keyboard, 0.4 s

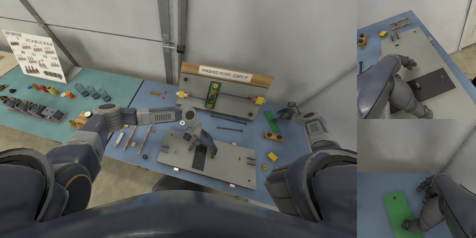R 640 678 409, -24 94 24, 71 0 71, 48, tips 17 4 124, 15 90 125, 6 44 74, -10 40 66, -21 39 59. L 116 625 160, -12 92 -37, -96 -2 27, 96, tips 15 12 123, 23 -106 124, 6 -106 125, -10 -40 66, -21 -39 60. Base. Head 0 60. Camera 692, 0 87 50, 100 0 0

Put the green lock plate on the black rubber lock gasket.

R> d6 r2 s6 x1 thumb -1 0 -1
